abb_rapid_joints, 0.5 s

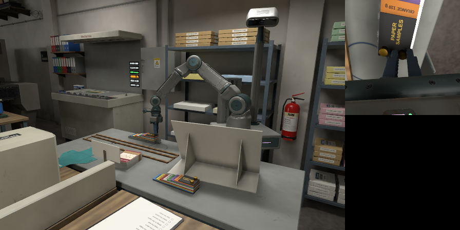R joints 129 48 22 96 -26 41 -162, -158 -500 68, -1 0 -100, -93 37 1, 15. Torso joints 614. Base. Camera 1346 -495 539, -97 7 -23, 7 100 1
MoveAbsJ [129.1,47.8,22.0,96.1,-25.6,41.0,-162.1], vmax, fine, tool0;
g_MoveTo 14.5;
Set_torso [614.1];
Set_base [0.0,0.0,0.0];

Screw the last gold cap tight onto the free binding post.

MoveAbsJ [119.5,46.1,8.3,95.8,-9.8,39.0,-117.2], vmax, fine, tool0;
g_MoveTo 0.4;
